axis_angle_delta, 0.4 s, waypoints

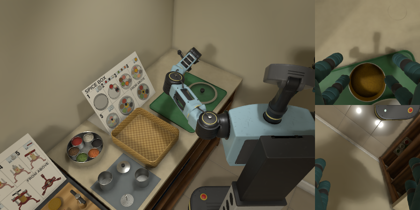R 334 -298 1079, 0 0 -100, 0 100 0, 112, tips 19 -66 131, 19 66 131, -19 66 131, -19 -66 131. L 682 298 936, 42 29 -86, 57 -82 0, 67, tips 19 42 131, 19 -42 131, -19 -35 132, -19 34 132. Base. Camera -553 445 1986, 67 0 -74, -1 -100 0

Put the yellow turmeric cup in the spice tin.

right position: -0.1 0.1 0.0; rotation: -0.29 -0.96 -0.02 0.1; thumb: 0.0 0.0 0.0; index: 0.0 0.0 0.0; middle: 0.0 0.0 0.0; ring: 0.0 0.0 0.0
left position: -7.6 7.2 2.3; rotation: -0.17 0.13 0.98 2.4; thumb: 0.0 0.0 0.0; index: 0.0 0.0 0.0; middle: 0.0 1.1 -0.1; ring: 0.0 -1.1 -0.1
base: 0.0 0.0 0.0
